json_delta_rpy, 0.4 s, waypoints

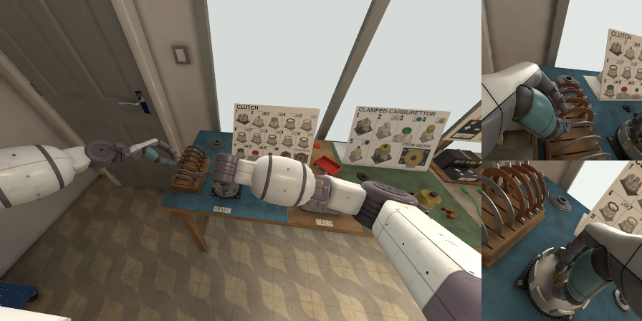R 610 124 55, -2 2 -100, 100 9 -2, 23, tips 20 34 154, 30 77 155, 6 78 155. L 658 371 128, 6 -71 -70, -100 -4 -4, 13, tips 21 -42 154, 30 -75 154, 6 -75 154. Base. Head 6 46. Camera 184 9 647, 69 8 -72, 11 -99 0

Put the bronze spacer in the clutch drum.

{"right": {"position": {"x": 0.1, "y": -0.1, "z": -0.2}, "grip": 0.35, "thumb": {"thumb_x": 0.7, "thumb_y": -6.2, "thumb_z": -0.1}, "index": {"index_x": 0.0, "index_y": 10.8, "index_z": -0.8}, "middle": {"middle_x": 0.1, "middle_y": 13.3, "middle_z": 0.1}}, "left": {"position": {"x": 0.1, "y": 0.0, "z": -0.1}, "thumb": {"thumb_x": 0.2, "thumb_y": 0.0, "thumb_z": 0.0}, "index": {"index_x": 0.0, "index_y": -0.6, "index_z": 0.0}, "middle": {"middle_x": 0.0, "middle_y": -0.3, "middle_z": 0.0}}, "base": {"forward": 0.0, "left": -0.2, "turn_left": 0.0}, "head": {"pan": -0.1, "tilt": 0.0}}
